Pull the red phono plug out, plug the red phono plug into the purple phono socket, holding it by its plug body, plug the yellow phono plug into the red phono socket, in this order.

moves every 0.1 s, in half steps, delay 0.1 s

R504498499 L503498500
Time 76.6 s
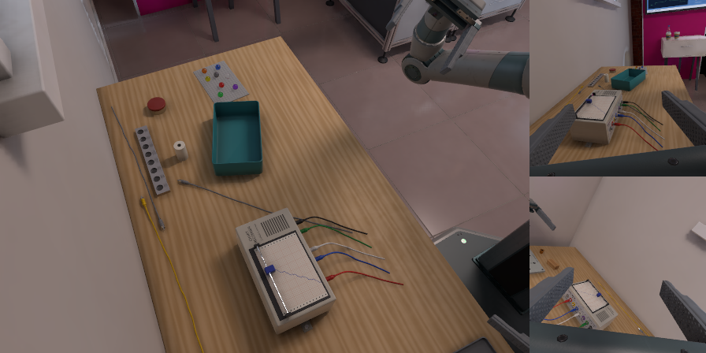C558 R574620397445520419420460544128e619688470 L582669272439516577578494563128e672718255

B500497502
B501490507
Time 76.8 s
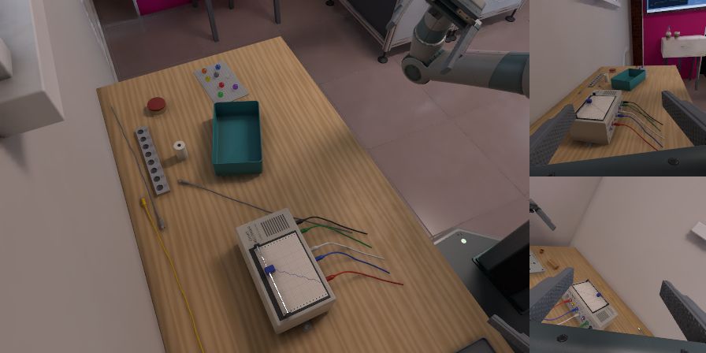C558 R574619397445520419420460544128e618688470 L582669272438516577577494563128e672718256

B502480514
R498500504 B502470521
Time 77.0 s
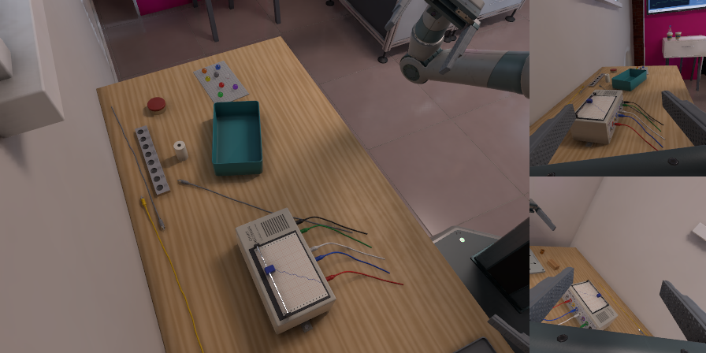C558 R571619397446520418419460543128e614688471 L582669272437516576576494564128e672718258

B503461527
B504453533
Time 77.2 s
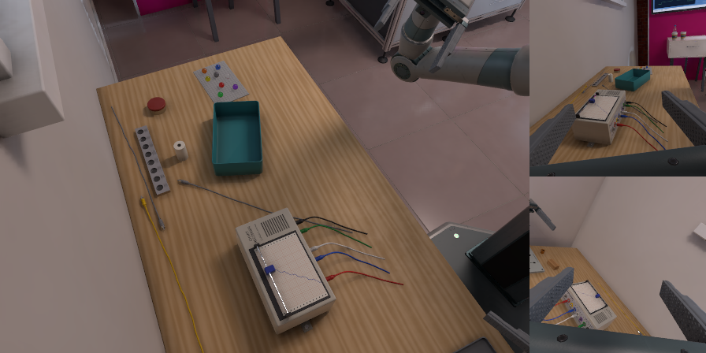C558 R565619398450520416417460540128e605688474 L581669274434516573574494567128e671718263

L501498502 B505447538
B506441542
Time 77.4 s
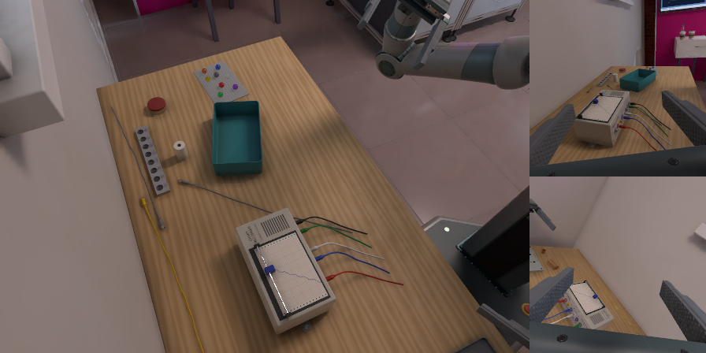C558 R556619400455520413415460535128e592688477 L579669276430516570570494571128e670718270

B507437545
B507434547
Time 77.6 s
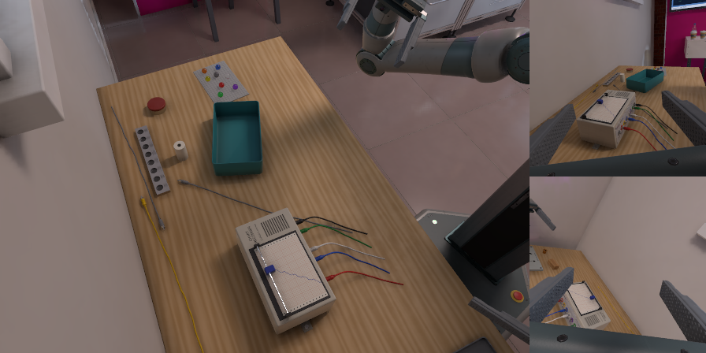C558 R546619400460520410413460529128e576688480 L576669278426516565565494576128e667718278

B507433547
B507433547
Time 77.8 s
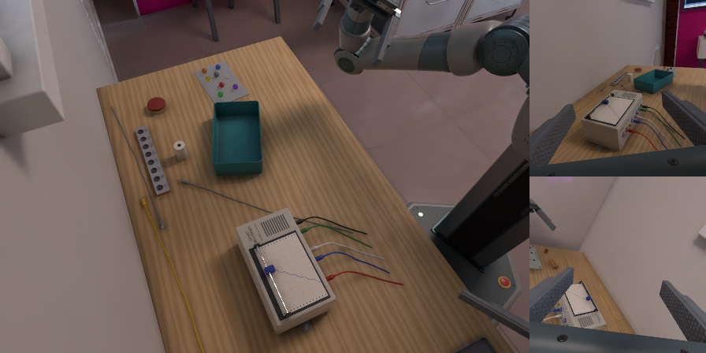C558 R534620400467520408411460523128e559688481 L574669281421516559559494580128e665718287

B507435546
B506438544
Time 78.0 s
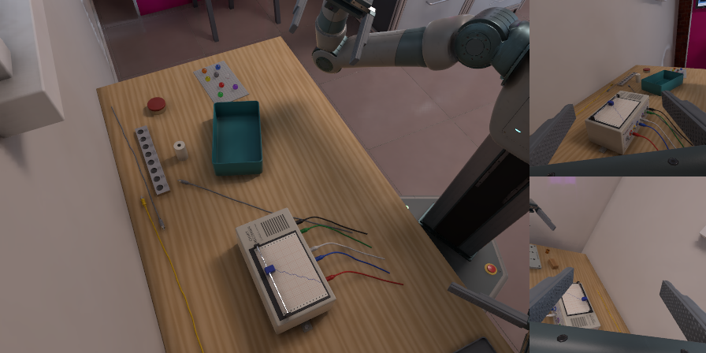C558 R523620399473520406410460517128e543688482 L571669283417516554554494584128e661718295

B505443541
B505449536
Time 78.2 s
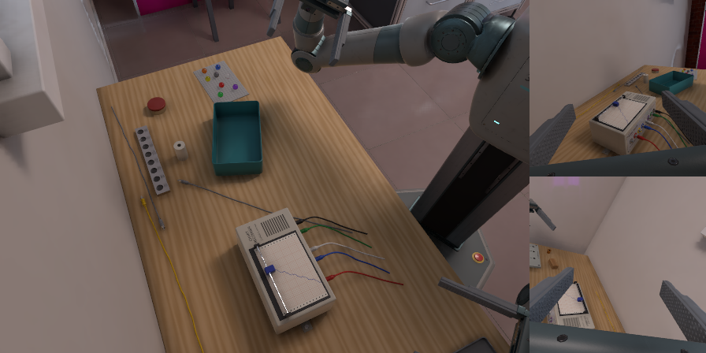C558 R513620398479520404409460511128e528688482 L568669284414516549548494587128e658718303

B504457530
B503465525
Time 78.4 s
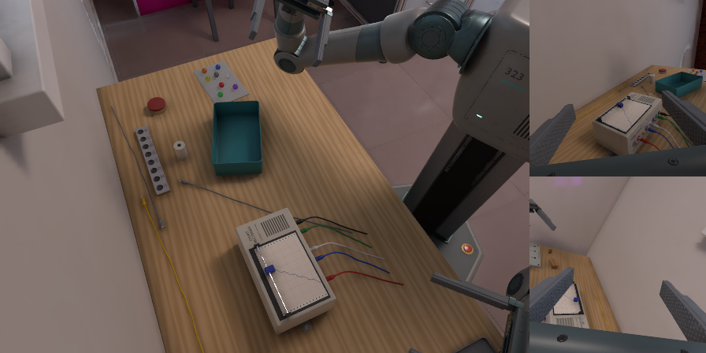C558 R506620396484520403409460507128e516688481 L566669286412517544544494590128e655718308

B502475519
B501484511
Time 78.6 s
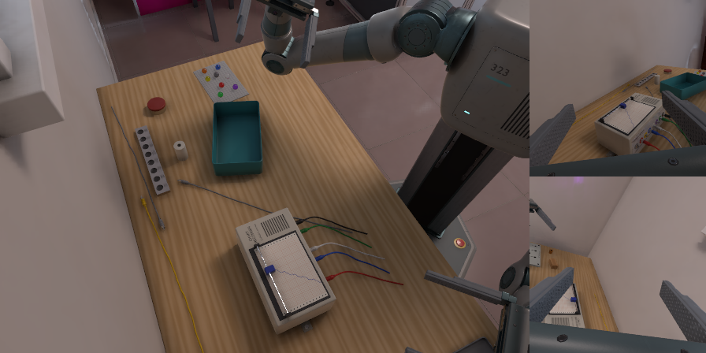C558 R501620395487520403408460504128e509687480 L565669286411517542541494591128e653718311

hold
hold
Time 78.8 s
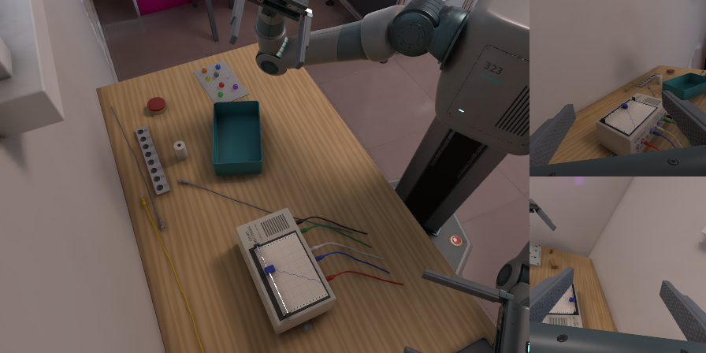C558 R500620395488520403408460503128e507687480 L564669286410516541541494591128e652718312

hold
hold
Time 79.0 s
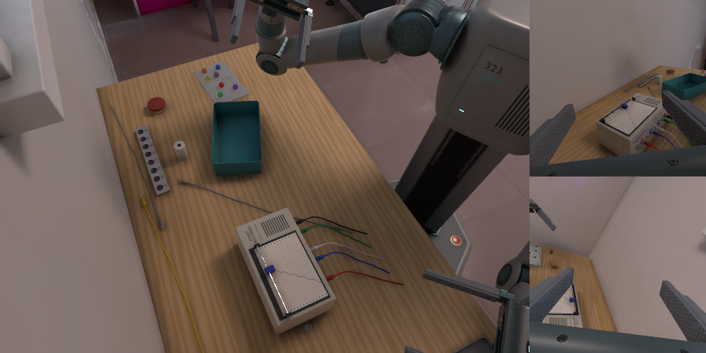C558 R501619394487520403409460503128e508688480 L565669286410516541541494591128e652718312

hold
hold
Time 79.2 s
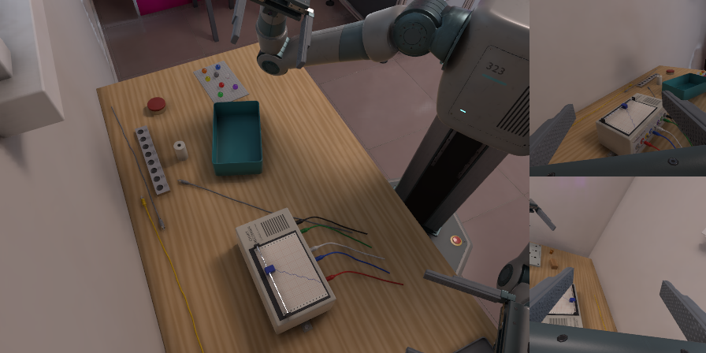C558 R501620394487520403408460504128e508688479 L565669286410516541541494591128e652718312

hold
hold
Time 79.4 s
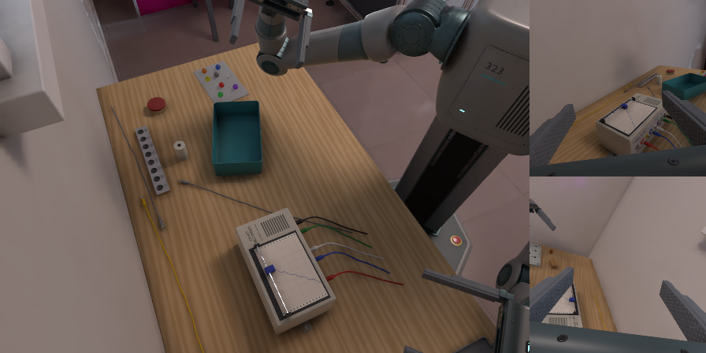C558 R500620395487520403408460504128e508688479 L564669286410516541541494591128e652718312

hold
hold
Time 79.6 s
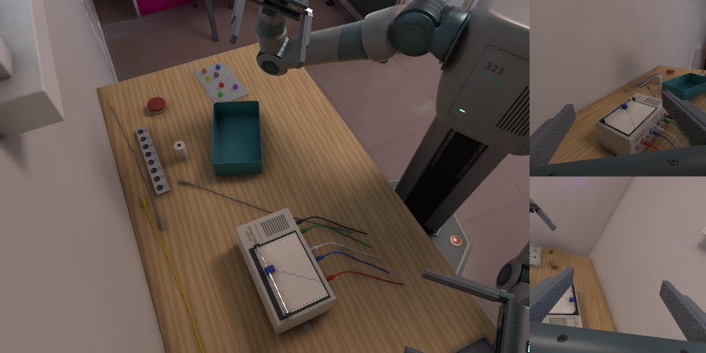C558 R501620394487520403408460504128e508688479 L565669286410516541541494591128e652718312

R503498500500500500460
R506502495500500497460
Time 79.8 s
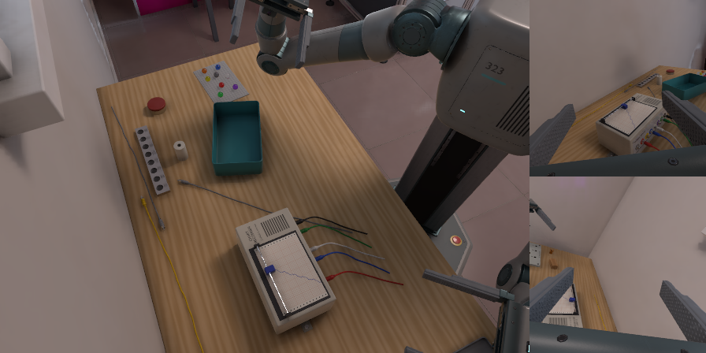C558 R501620394487520403408460504105e508688479 L565669286410516541541494591128e652718312

R507508486504500492460
R511518470506498482460
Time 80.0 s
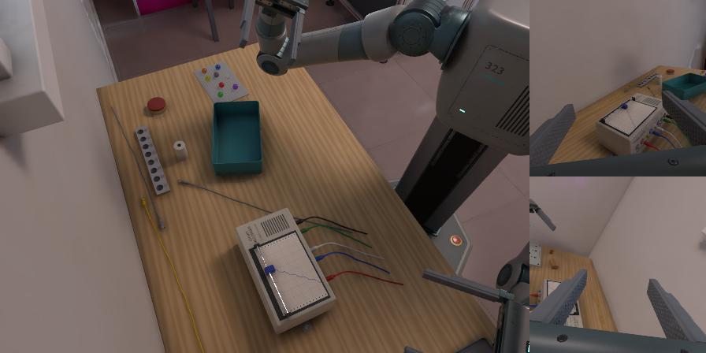C558 R501620394488521403408461503080e508688480 L565669286410516541541494591128e652718312

R516528453507498474460
R521538434509498464473
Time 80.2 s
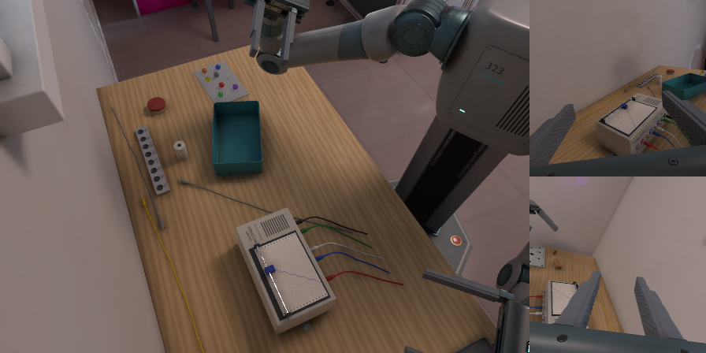C558 R502622390490524403405468502040e507687480 L565669286410516541541494591128e652718312

R525548423511498460500
R528550417513498456500
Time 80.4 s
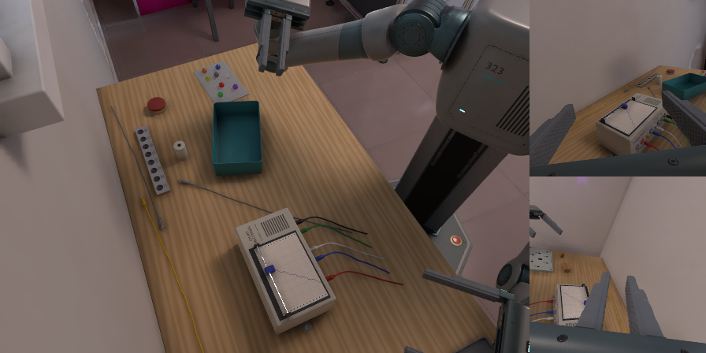C558 R503626384493528404402479501024e507685481 L565669286410516541541494591128e652718312

R531550418513498456500
R533548421513498453500
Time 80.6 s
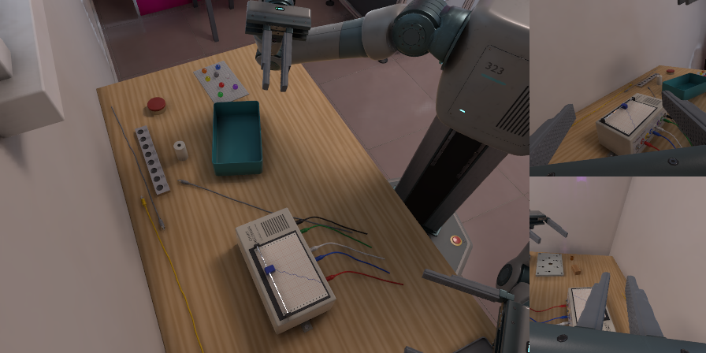C558 R505631377498532405400492499024e506683481 L565669286410516541541494591128e652718312

R536546424514498455500
R539546424517498455500
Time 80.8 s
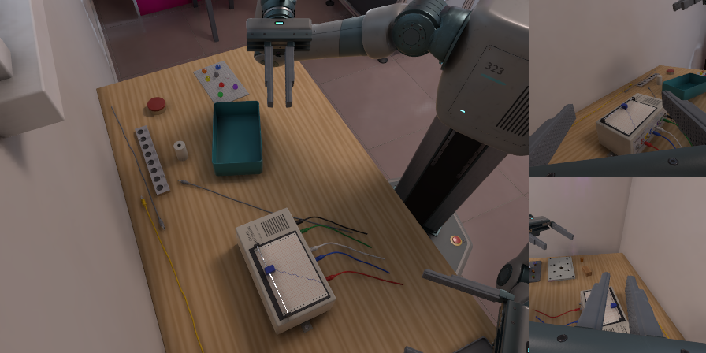C558 R508635370503536407400506499024e504680481 L565669286410516541541494591128e652718312

R540548423521500459500
R546548423525502461500
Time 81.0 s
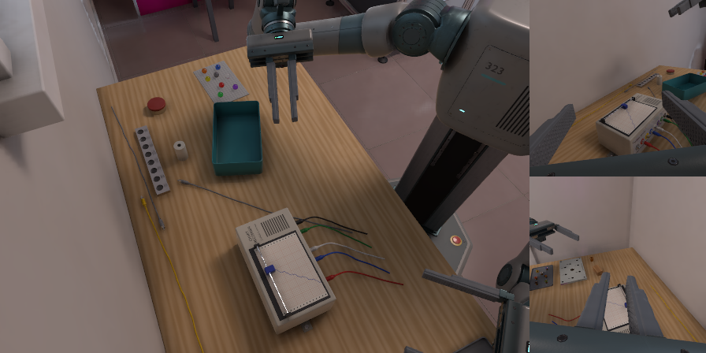C558 R511639363509540409402519499024e501675481 L565669286410516541541494591128e652718312

R547548428526504463500
R548544435525504467500
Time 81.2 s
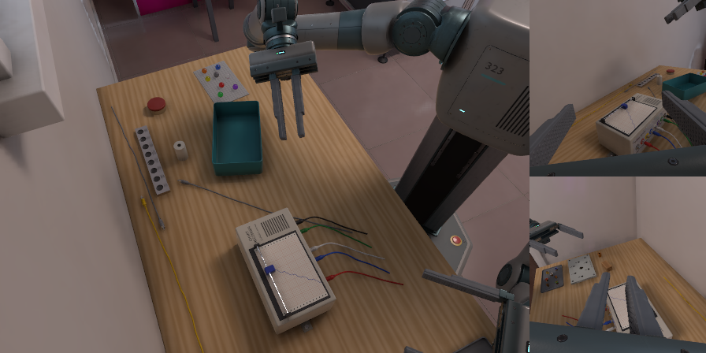C558 R515644356513546412404529502024e497666481 L565669286410516541541494591128e652718312

R545542445521504469500e465442461
R545538448520504473500e468506420
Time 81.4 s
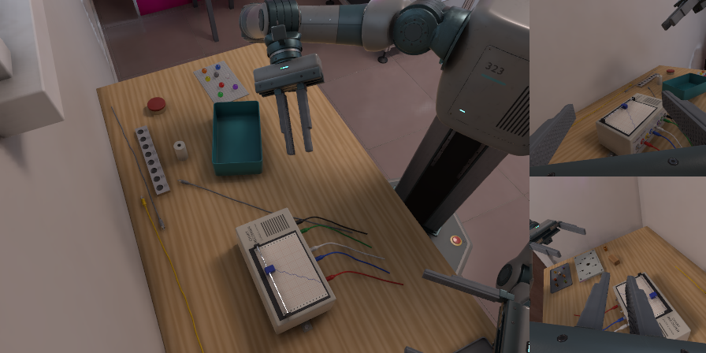C558 R519648350517552416408540506024e494658479 L565669286410516541541494591128e652718312

R551544442522506474500e471552374
R562550434527508473500e474560343
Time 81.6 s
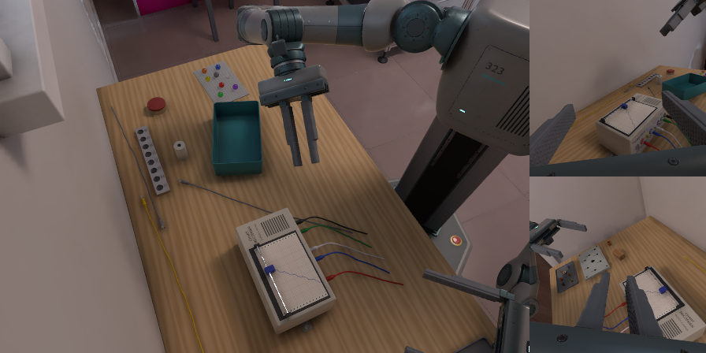C558 R522651347519554418411545509024e491662470 L565669286410516541541494591128e652718312

R572558430534512475500
R578562431538514477500
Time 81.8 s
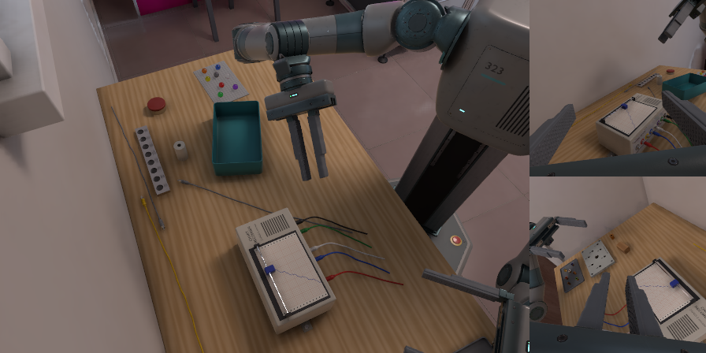C558 R527656341522560423415551516024e489667456 L564669286410516541541494591128e652718312

R582566435539514478500
R581570441540516480500
